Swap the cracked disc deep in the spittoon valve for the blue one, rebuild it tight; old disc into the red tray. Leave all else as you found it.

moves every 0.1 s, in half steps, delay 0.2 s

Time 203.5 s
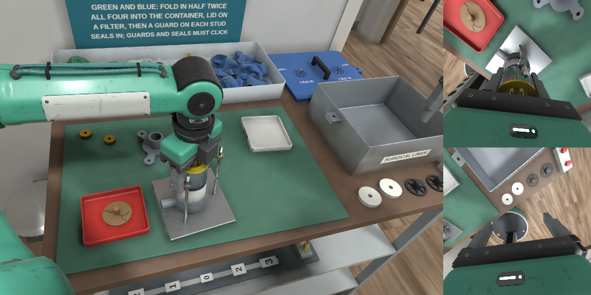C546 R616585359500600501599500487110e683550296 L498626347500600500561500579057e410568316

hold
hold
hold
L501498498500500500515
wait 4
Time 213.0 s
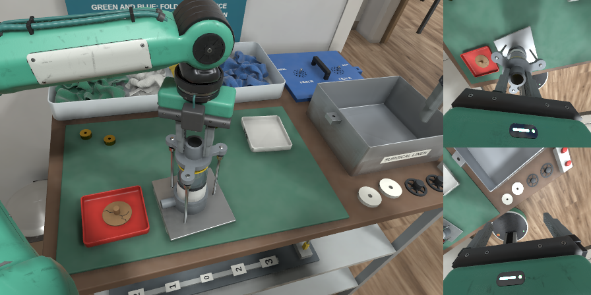C546 R616585359500600501599500487110e683550296 L499605346500600500599500487033e411561316

L498508499e500498500
L500508497
L500508497
hold
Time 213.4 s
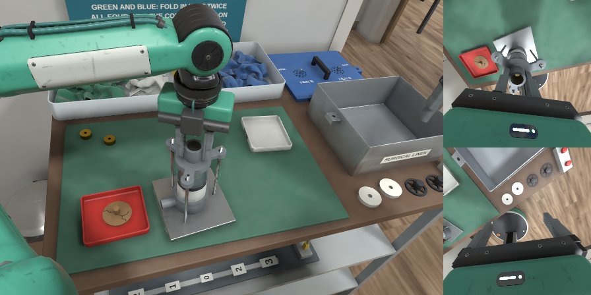C546 R616585359500600501599500487110e683550296 L499607346500600500599500487033e410561316

hold
L498498499500500500500
hold
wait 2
L500498497
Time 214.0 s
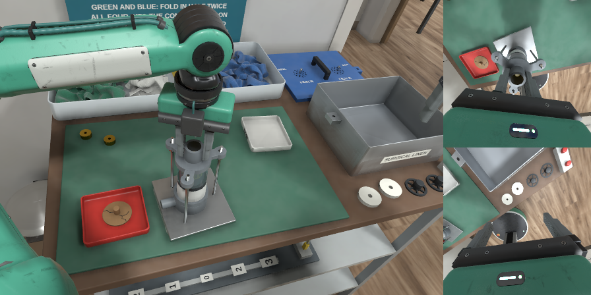C546 R616585359500600501599500487110e683550296 L499607346500600500599500487033e411561316

hold
hold
hold
L500498497500500500517
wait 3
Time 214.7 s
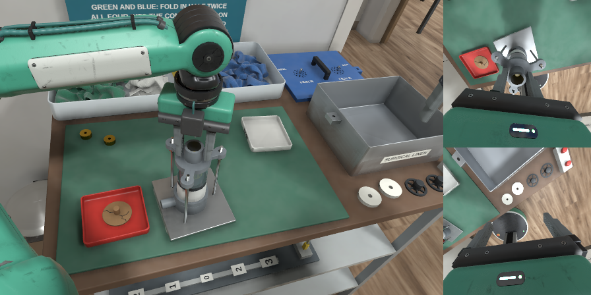C546 R616585359500600501599500487110e683550296 L499607346500600500599500487050e410561316

L500494497
L501480498
L497464500500494500500
L488456508500472500500
L474458517500448500496
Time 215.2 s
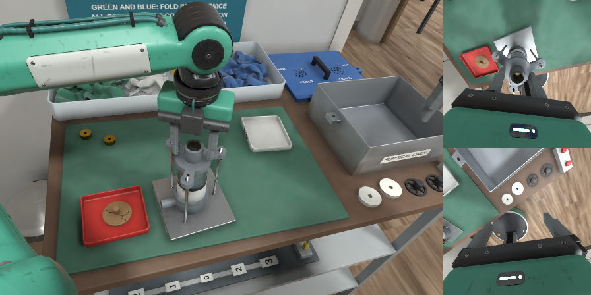C546 R616585359500600501599500487110e683550296 L498603346500600500599500488050e411560316

L458482530500432500500
L445508542498422499500e478502473
L436532550498408499500
L430544553500398500495
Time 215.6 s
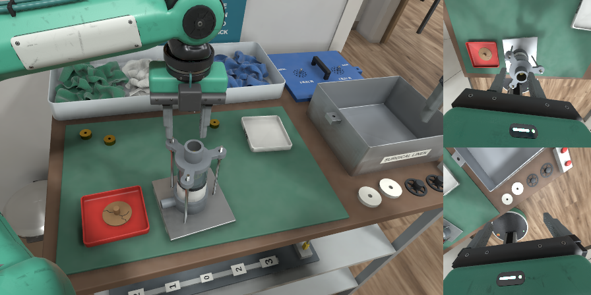C546 R616585359500600501599500487110e683550296 L492598352500600500596500529046e407559312

L429554552499392502500
L430556550499392502497
L433558550502392501500e487514484
L434560552502392501497
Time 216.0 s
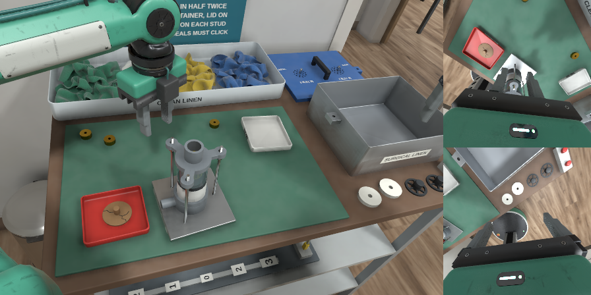C546 R616585359500600501599500487110e683550296 L476609364500600499548500588038e402564306

L436560550500392500500
L433564550500390500500
L436562550500392500500e502516504
L438560547500396500500e506510511
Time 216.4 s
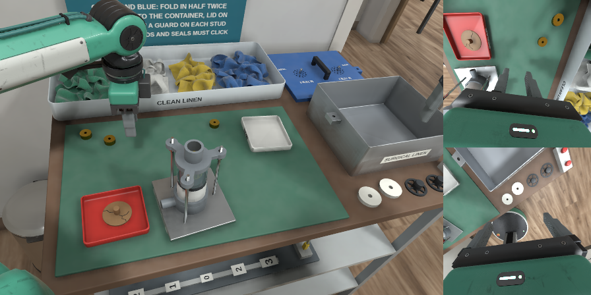C546 R616585359500600501599500487110e683550296 L461623375500600500467500594035e400568304

L448554539500410500500
L462540528500432500500
L480520514500462500500
hold
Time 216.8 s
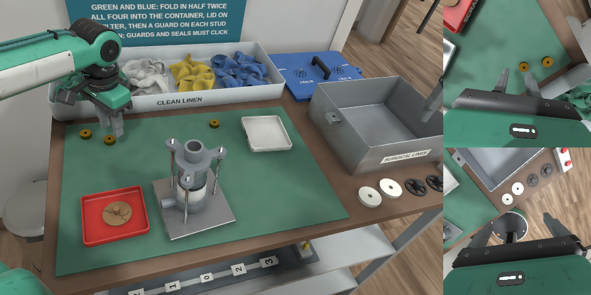C546 R616585359500600501599500487110e683550296 L449636385500600500413500549035e401571305

L503496497502500501500
L503496497
L501502498
L501516496
